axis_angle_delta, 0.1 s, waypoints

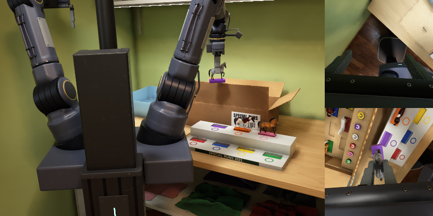R 353 -400 297, 0 0 -100, -100 10 0, 17. L 457 264 504, 0 0 -100, 0 -100 0, 110. Base. Camera -997 -123 565, 95 -3 -30, -4 -100 -4

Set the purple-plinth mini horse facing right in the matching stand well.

right position: -3.4 0.3 -6.8; rotation: 0.00 0.00 -1.00 26.4; gripper: 1.3
left position: 0.0 0.0 0.0; rotation: -0.14 -0.99 -0.03 0.1
base: 0.0 0.0 0.0
